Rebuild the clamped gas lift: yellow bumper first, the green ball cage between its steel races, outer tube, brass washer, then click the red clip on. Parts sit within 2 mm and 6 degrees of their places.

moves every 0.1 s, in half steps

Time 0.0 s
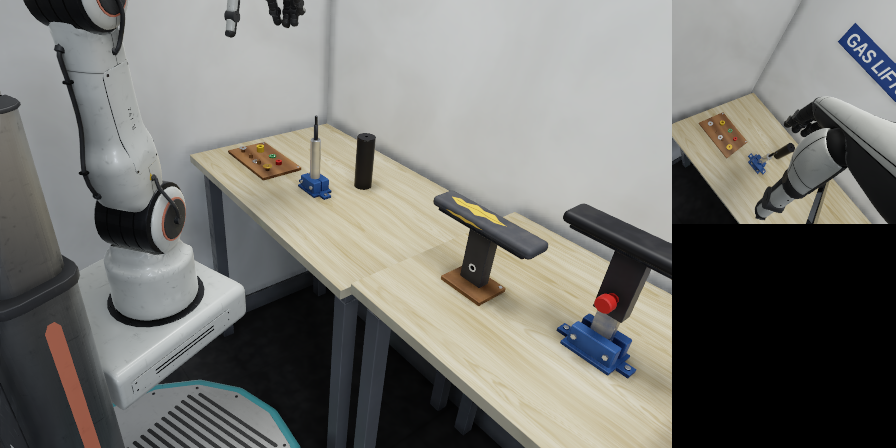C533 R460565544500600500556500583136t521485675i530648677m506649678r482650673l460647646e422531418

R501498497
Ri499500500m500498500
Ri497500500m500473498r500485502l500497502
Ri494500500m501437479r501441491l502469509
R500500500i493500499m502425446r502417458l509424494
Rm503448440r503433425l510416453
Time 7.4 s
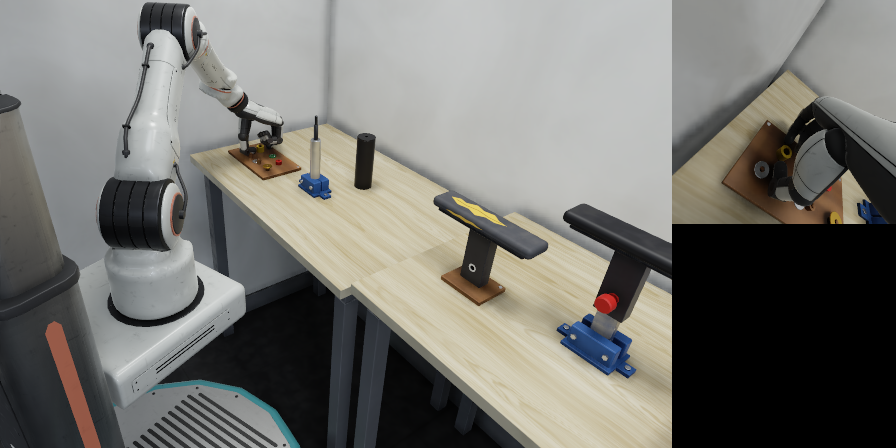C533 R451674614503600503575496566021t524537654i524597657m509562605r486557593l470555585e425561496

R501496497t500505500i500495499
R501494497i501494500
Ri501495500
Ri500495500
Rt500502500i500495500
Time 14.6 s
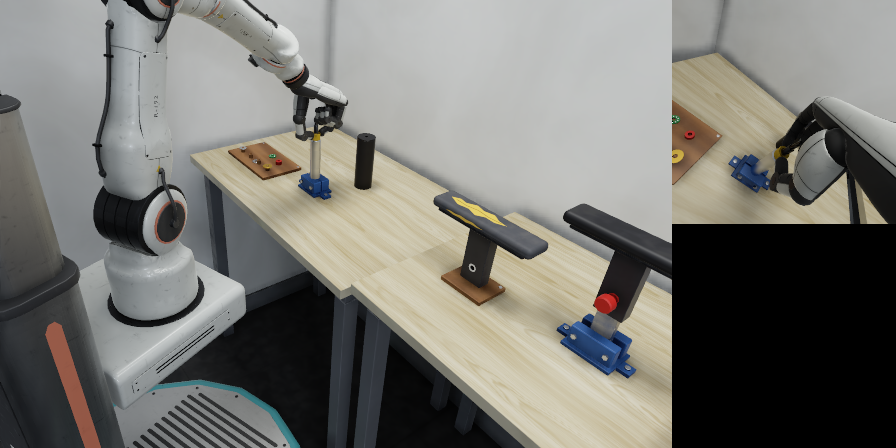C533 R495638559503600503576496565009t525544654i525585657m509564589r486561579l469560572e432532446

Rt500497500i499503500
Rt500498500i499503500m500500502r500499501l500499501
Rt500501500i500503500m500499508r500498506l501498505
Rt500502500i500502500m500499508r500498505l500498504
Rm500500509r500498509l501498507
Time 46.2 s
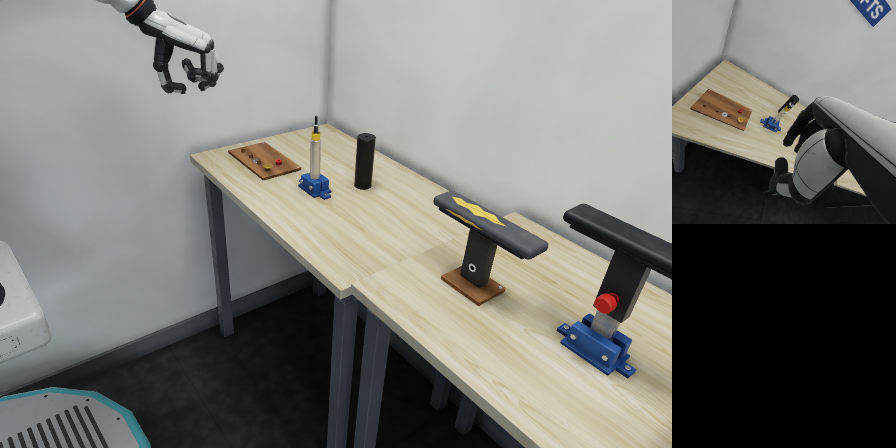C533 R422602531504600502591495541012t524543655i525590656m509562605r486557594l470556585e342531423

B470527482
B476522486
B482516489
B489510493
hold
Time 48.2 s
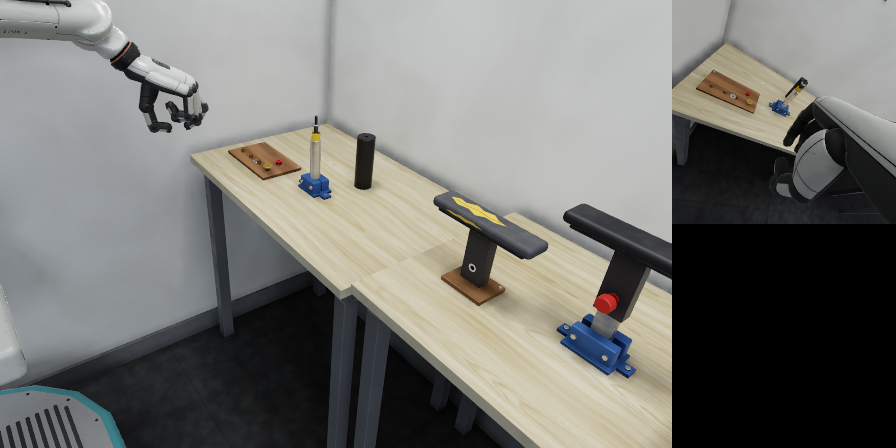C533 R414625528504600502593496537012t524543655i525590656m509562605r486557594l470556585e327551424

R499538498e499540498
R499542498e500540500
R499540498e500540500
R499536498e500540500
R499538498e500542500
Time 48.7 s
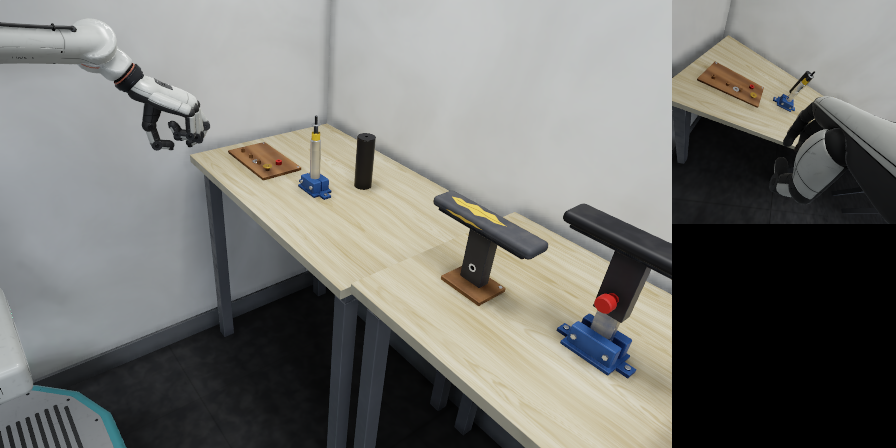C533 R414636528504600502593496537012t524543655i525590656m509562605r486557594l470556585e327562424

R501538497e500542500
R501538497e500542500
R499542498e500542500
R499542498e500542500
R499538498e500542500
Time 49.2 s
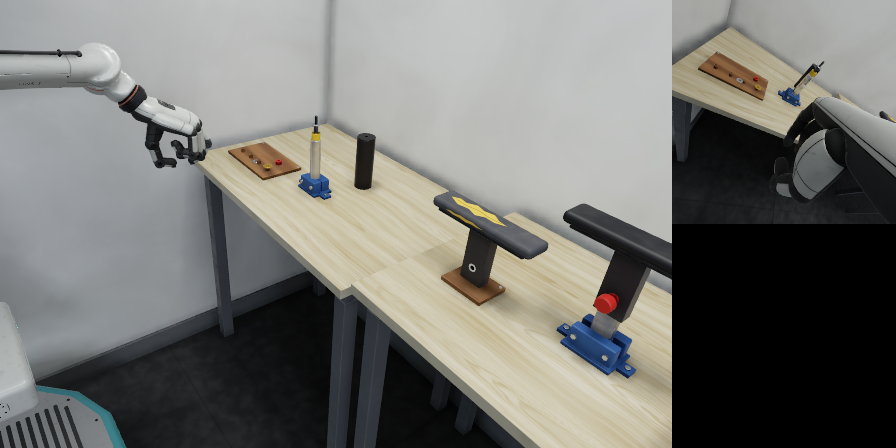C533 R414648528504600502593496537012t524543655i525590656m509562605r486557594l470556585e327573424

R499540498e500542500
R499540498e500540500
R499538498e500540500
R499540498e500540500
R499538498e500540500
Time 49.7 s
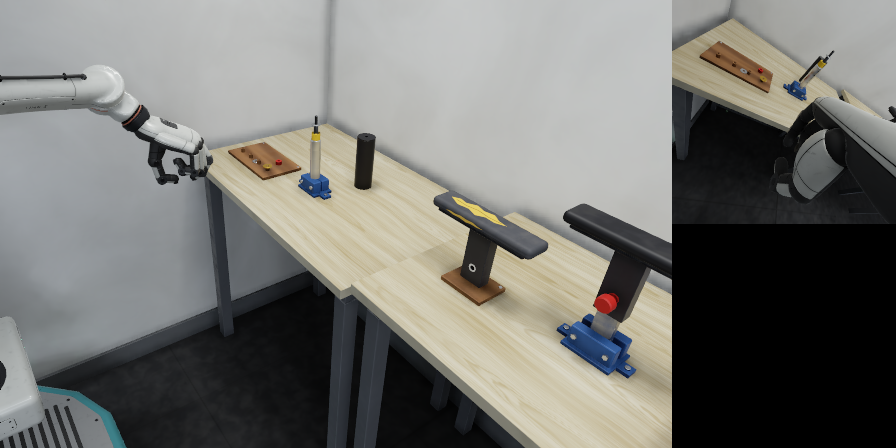C533 R414659528504600502593496537012t524543655i525590656m509562605r486557594l470556585e327585424

R501538497e500542500
R501538497e500542500
R499540498e500542500
R499540498e500542500
R499540498e500542500
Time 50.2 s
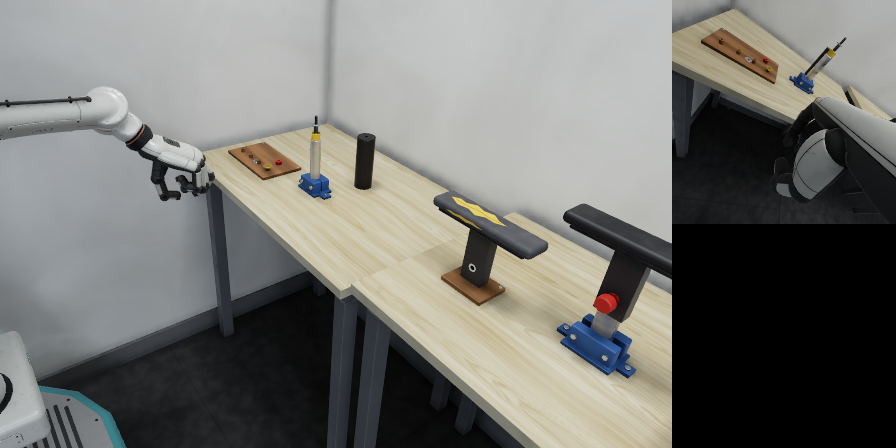C533 R414670528504600502593496537012t524543655i525590656m509562605r486557594l470556585e327596424

R500540500e500540500
R500538500e500540500
R499538498e500540500
R499538498e499542498
R499540498e500542500
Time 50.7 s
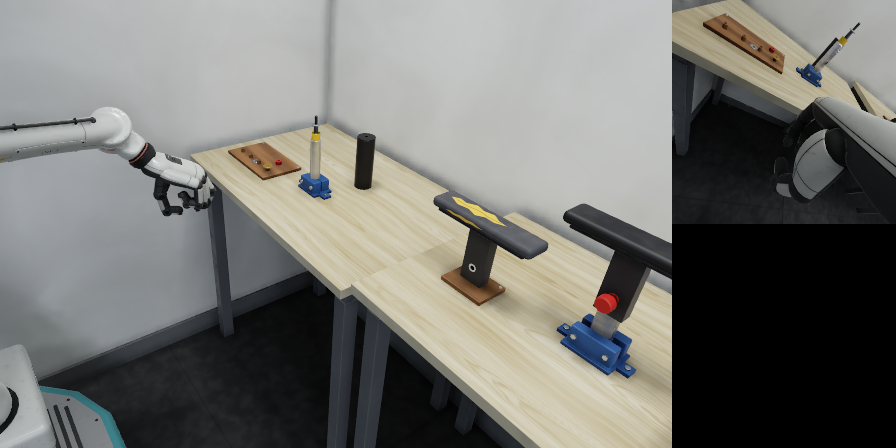C533 R414681528504600502593496537012t524543655i525590656m509562605r486557594l470556585e327607424

R499540498e500542500
R499538498e500542500
R501536497e500542500
R502528499e499540498
R499522498e500532500
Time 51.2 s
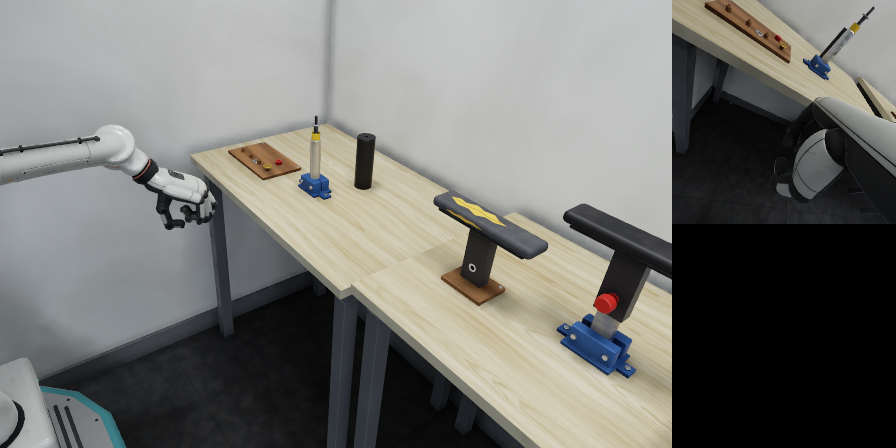C533 R414690528504600502593496537012t524543655i525590656m509562605r486557594l470556585e327618424

R499514498e500518500
Re500506500
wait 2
Rt501500500i500501501
Rt521510503i499513507m499500511r500500503
Rt552534497i498555511m497517548r499502529l501497508
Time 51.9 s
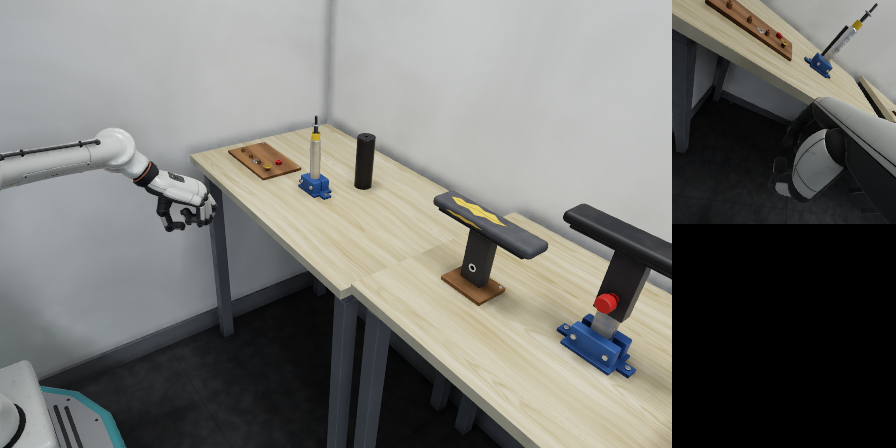C533 R414692528504600502593496537011t531545656i524595659m509561609r486557595l470556585e327621424

Rt563558480i506590494m495581571r494545571l494513545
Rt543572460i510583479m498641532r489619558l479565561
Rt502571453i511546477m501630483r491640506l471614524
Rt484546468i508515488r496587477l480598487
Rt492516486i505507493r501522487l490543479
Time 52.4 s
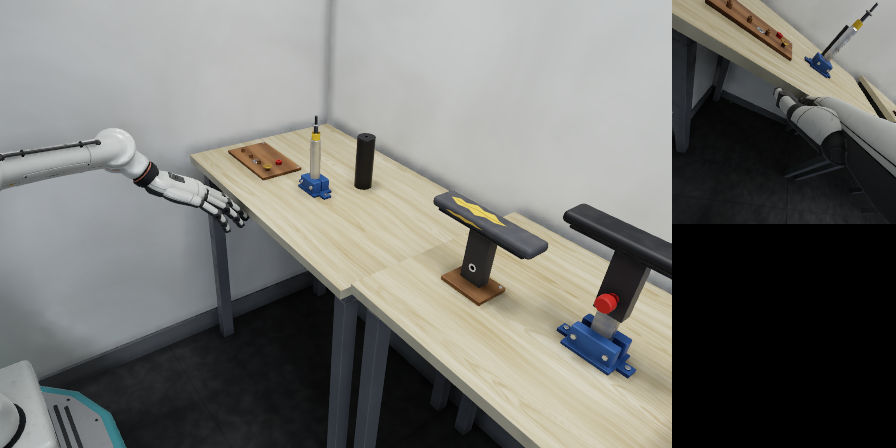C533 R414692528504600501593496537038t587643607i535696646m506710654r475696648l443661633e327621424

Rt497498505i504498502m500494504r501498502l497506494
Rt494486517i503489510m500425528r503454523l501485511
Rt481478524i502472522m501360496r507384505l514433521
Rt469473520i503466523m501370434r509368444l526392485
Rt471484509m499433419r506420417l523411439
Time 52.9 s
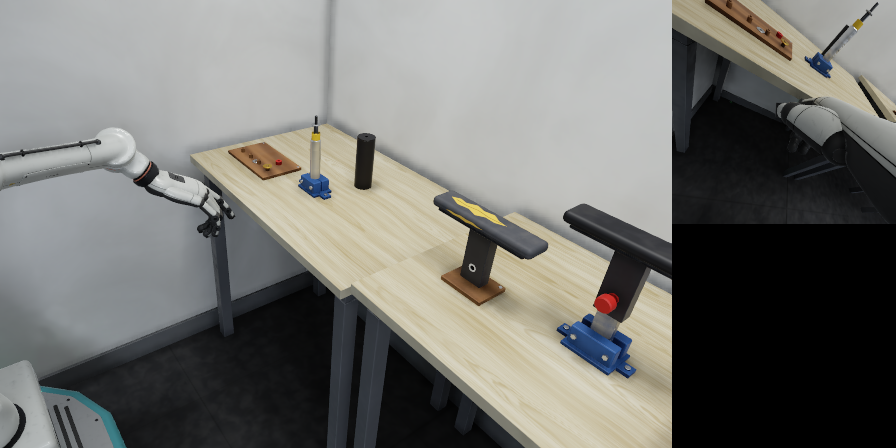C533 R414692528504600501593496537000t564622631i539670666m507568643r484572647l450589644e327621424

Rt482491504i501486506m501487454r503480442l519464435
Rt493496502i500495502l504497467
Rt499496501m500501492r500500496l500501492
R499504498r500502493l500501497
R500514500
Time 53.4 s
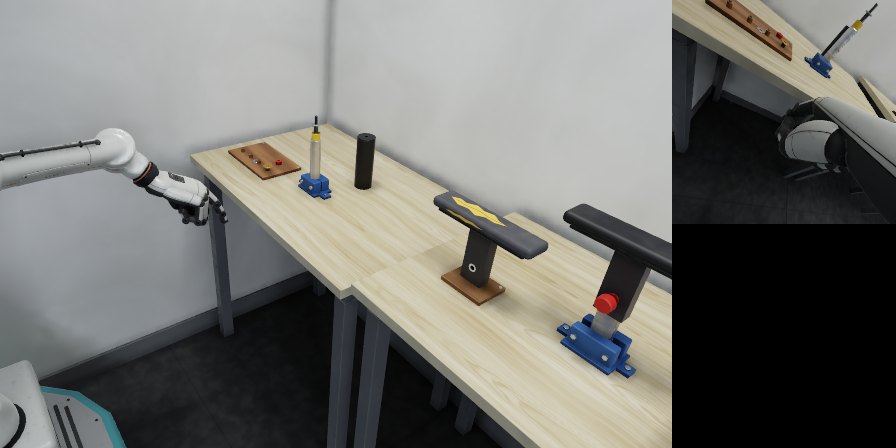C533 R414692528504600502593496537000t546612634i541656673m508557592r486553587l469553579e327621424

R502530499t500499500r500500497
R503550501r500500499l500500499
R503566503
R504584505
R506600506
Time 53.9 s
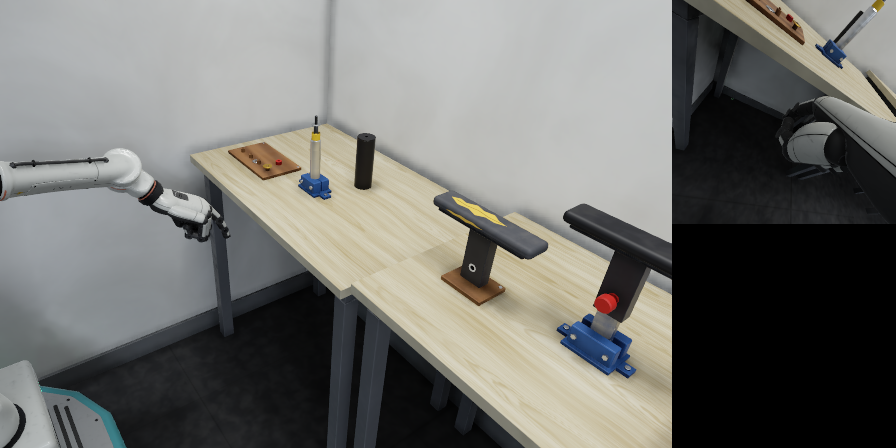C533 R415707529504600501593496537000t546611634i541656673m507557591r486554583l469554577e329621427

R506606506
R505610509
R506608511
R508608512503500497500
R509610514503498497500
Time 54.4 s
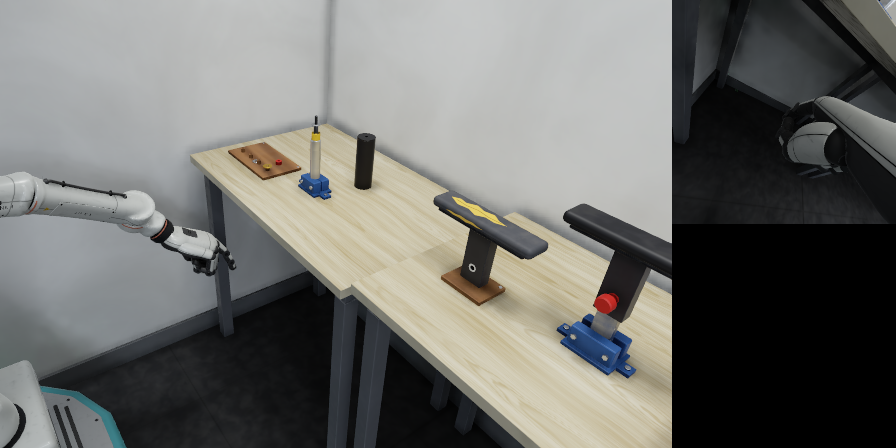C533 R417737532504600501593496537000t546611634i541656673m507557591r486554583l469554577e336624438

R508610516503498497500
R508608518503498495500
R509606520504496494500
R509608520504496492500
R510604522504496492500
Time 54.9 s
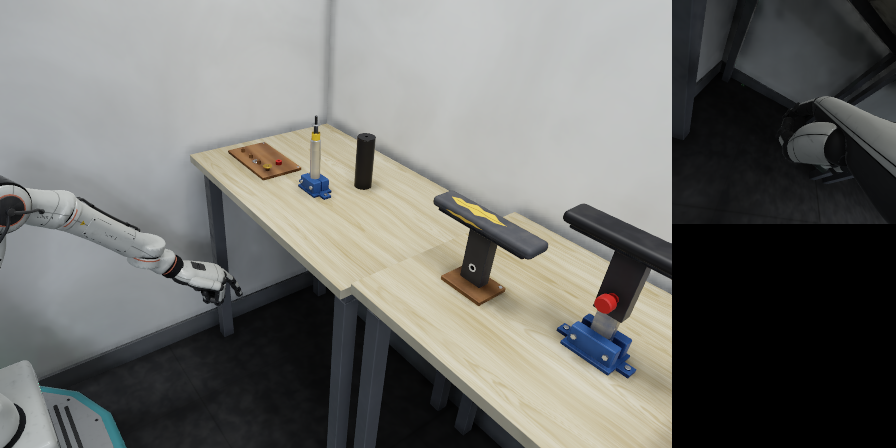C533 R420767537507600503591492540000t546611634i541656673m507557591r486554583l469554577e347633455

R511604526506496492500
R513602527506496492500
R511604528506496492500
R514604529508496491500
R516600530508496491500
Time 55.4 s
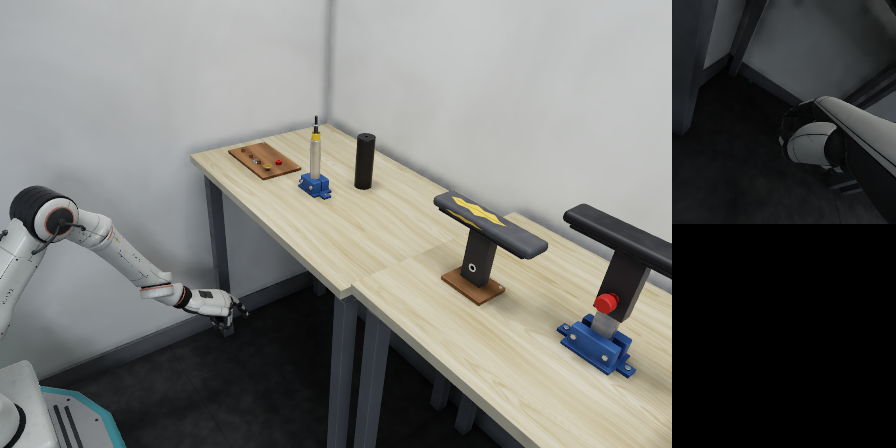C533 R423796544513599506589486543000t546611634i541656673m507557591r486554583l469554577e358651474

R517600532506496492500
R519602532506494492500
R522604533508494491500
R523602532507496489500
R523600532507496489500
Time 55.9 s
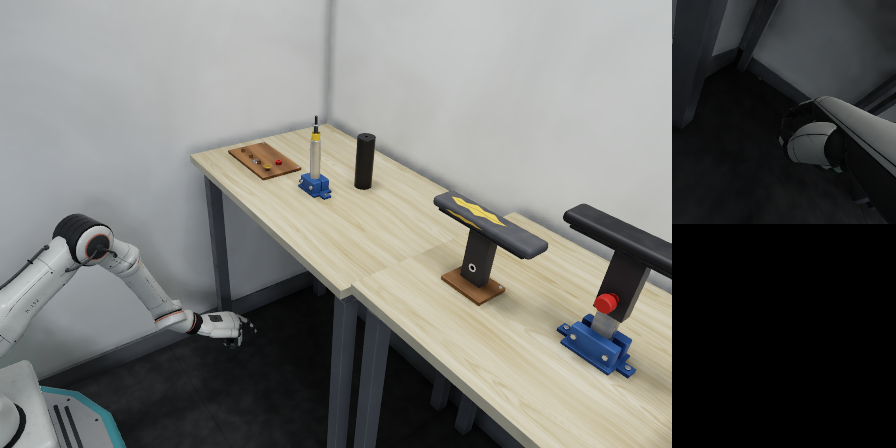C533 R429824552518598509586480547000t546611634i541656673m507557591r486554583l469554577e366676487

R525598532508494491500
R527592529506496492500
R523580524506498494500
R521564518504498494500
R518544515
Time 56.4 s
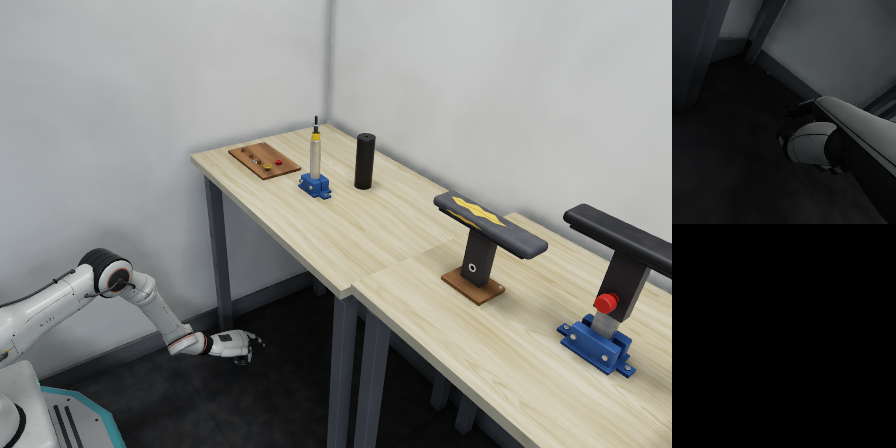C533 R435848559522597512583475549000t546611634i541656673m507557591r486554583l469554577e370703491

R515526512
R508510506503500497500
hold
hold
hold
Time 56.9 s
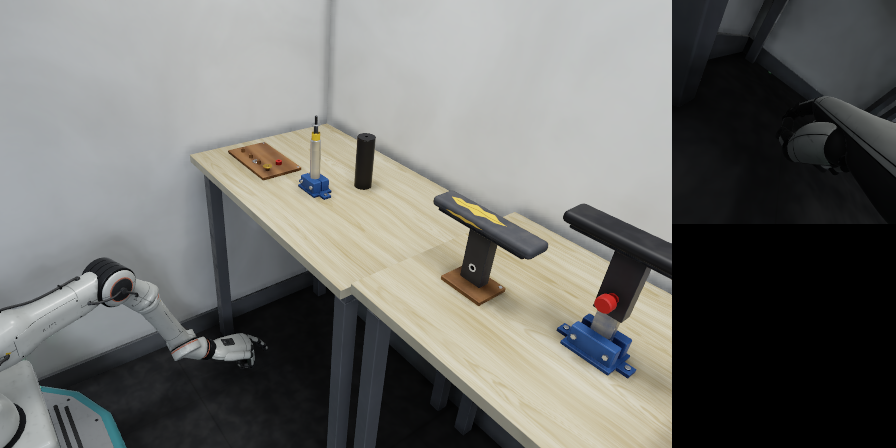C533 R437852560524596514583473549000t546611634i541656673m507557591r486554583l469554577e370708491

hold
R501498502
R499498504
hold
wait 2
B502501500
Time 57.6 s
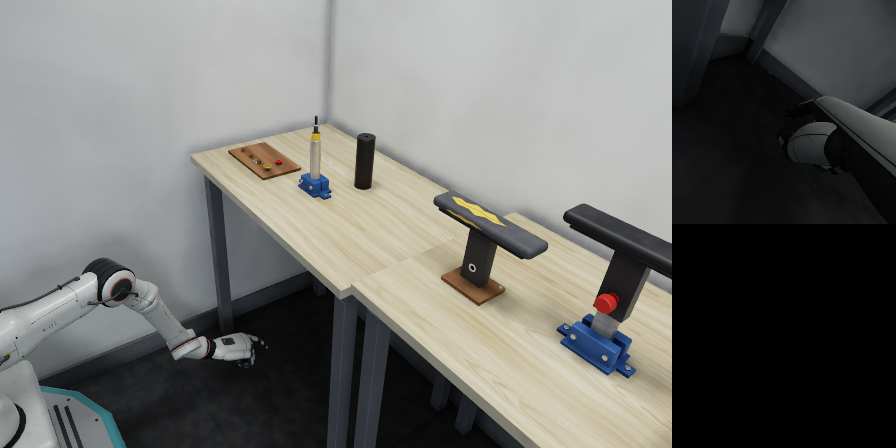C533 R437852561524596514583473549000t546611634i541656673m507557591r486554583l469554577e370708492

B510501500
B522500500
B534500500
B543500500
B552500500
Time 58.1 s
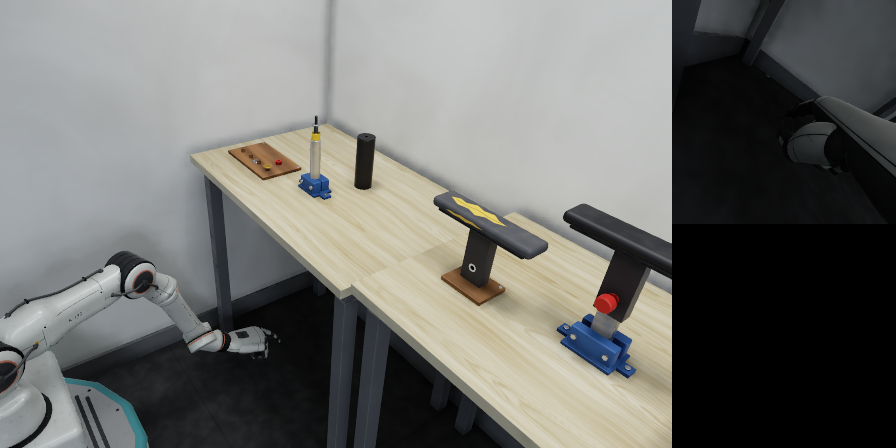C533 R449852571524596514583472549000t546611634i541656673m507557591r486554583l469554577e381709500

B558500500
B563500500
B565500500
B567500501
B565500501
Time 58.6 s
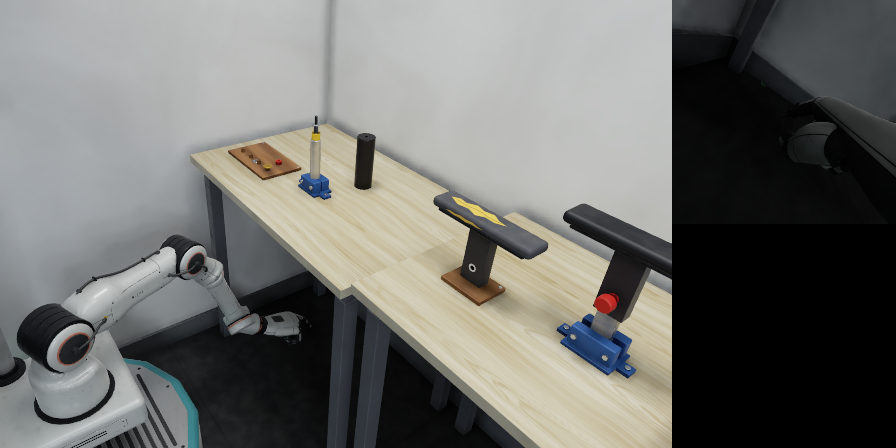C533 R477852592524596514583473549000t546611634i541656673m507557591r486554583l469554577e408708520

B564500500
B558500500
B552500500
B545500500
B535500500
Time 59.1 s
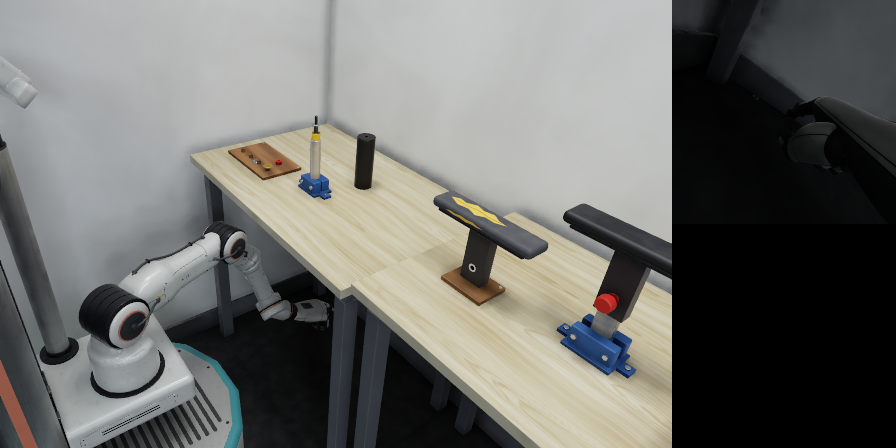C533 R500852609524596514583473549000t546611634i541656673m507557591r486554583l469554577e432708539

B525500500
B514500500
hold
hold
hold
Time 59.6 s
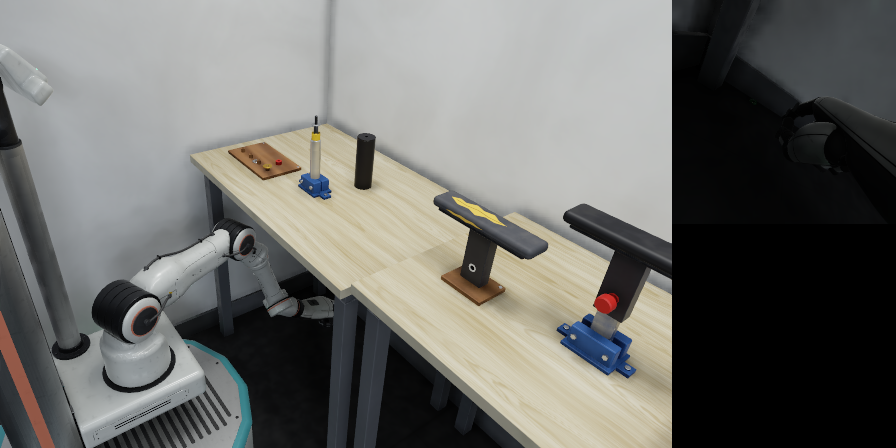C533 R504852612524596514583473549000t546611634i541656673m507557591r486554583l469554577e437708543

hold
hold
hold
R500498513
R501500527
R500502544
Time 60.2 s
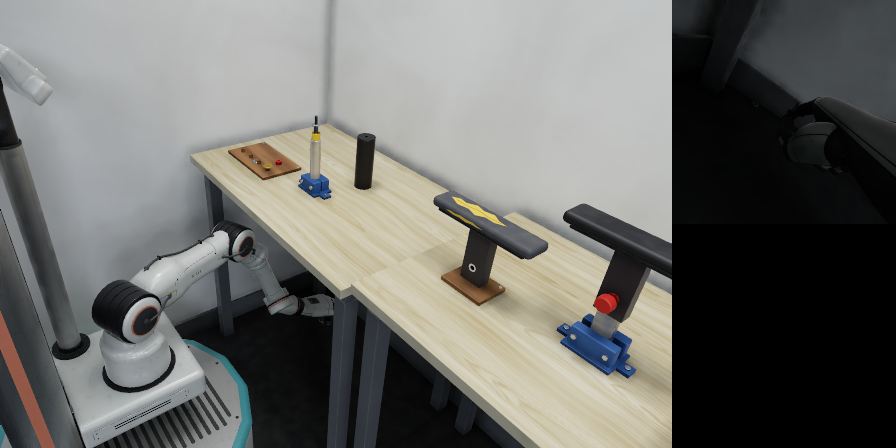C533 R504853616524596514583473549000t546611634i541656673m507557591r486554583l469554577e437710543

R500504557
R500508576
R500514582
R499516572
R499516553
